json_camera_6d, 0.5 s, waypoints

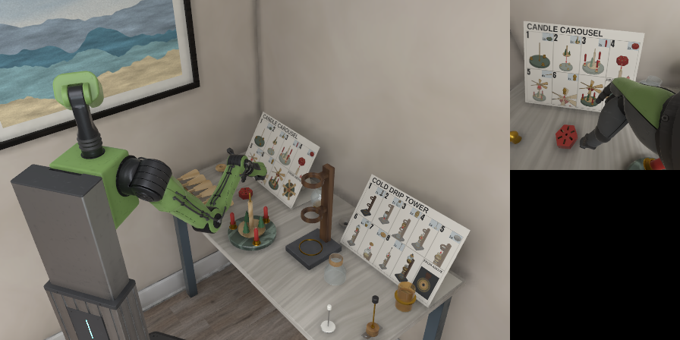R -6 31 2066, -15 50 85, 92 -25 31, 53, tips 15 0 125, 15 93 126, 7 43 74, -10 40 66. Base. Camera 2052, -4 -83 -55
{"arm": {"position": [-0.006, 0.031, 2.066], "rotation": [-0.373, -0.827, 0.420, 0.916, -0.254, 0.311], "gripper": 0.053, "thumb": [0.015, 0.000, 0.125], "index": [0.015, 0.093, 0.126], "middle": [0.007, 0.043, 0.074], "ring": [-0.010, 0.040, 0.066]}, "base": [0.000, 0.000, 0.000]}

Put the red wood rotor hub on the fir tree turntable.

{"arm": {"position": [-0.004, 0.033, 2.064], "rotation": [-0.371, -0.828, 0.421, 0.917, -0.256, 0.306], "gripper": 0.053, "thumb": [0.015, 0.000, 0.125], "index": [0.015, 0.093, 0.126], "middle": [0.007, 0.043, 0.074], "ring": [-0.010, 0.040, 0.065]}, "base": [0.000, 0.000, 0.024]}
